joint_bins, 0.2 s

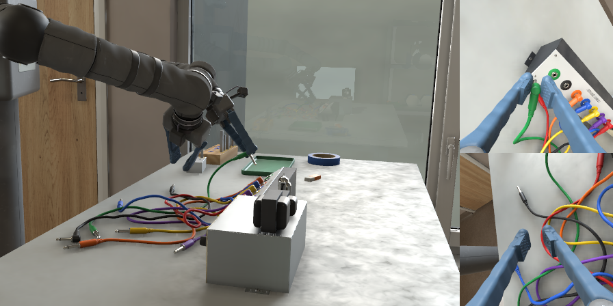R joints 82 63 -101 91 -66 70 -67, 511 -250 125, -5 70 -71, 82 -37 -43, 19. L joints 71 16 -82 79 -148 62 65, 700 -62 115, 54 -37 -75, 6 -88 47, 12. Camera 477 -1558 388, 11 98 -18, 99 -11 2

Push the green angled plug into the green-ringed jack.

127 149 127 137 120 139 94 40 136 118 116 122 122 131 114 0
